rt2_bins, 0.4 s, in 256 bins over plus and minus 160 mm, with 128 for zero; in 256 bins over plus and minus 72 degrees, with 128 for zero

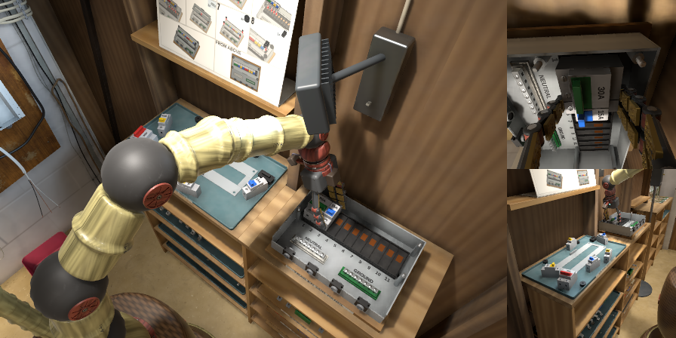R 598 -272 70, -2 -36 -93, 100 -8 1, 75. Base. Camera 66 -386 919, 51 35 -79, 55 -84 -1

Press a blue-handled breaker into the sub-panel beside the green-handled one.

0 129 127 141 128 128 128 129 128 128 128
